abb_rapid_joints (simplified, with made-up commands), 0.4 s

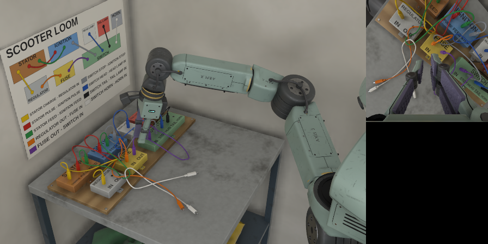R joints 49 111 -82 82 -72 86 -14, 827 -13 152, 22 13 -97, 77 -63 9, 15. Torso joints 578. Base. Camera 67 708 892, 53 -64 -56, -77 -64 -1
MoveAbsJ [49.0,111.1,-81.6,82.4,-71.7,85.7,-14.3], v10, fine, tool0;
g_MoveTo 14.5;
Set_torso [578.4];
Set_base [0.0,0.0,0.0];

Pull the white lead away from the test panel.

MoveAbsJ [41.5,109.6,-87.6,85.2,-70.9,92.4,-17.8], v300, fine, tool0;
Set_base [-0.1,0.0,0.0];
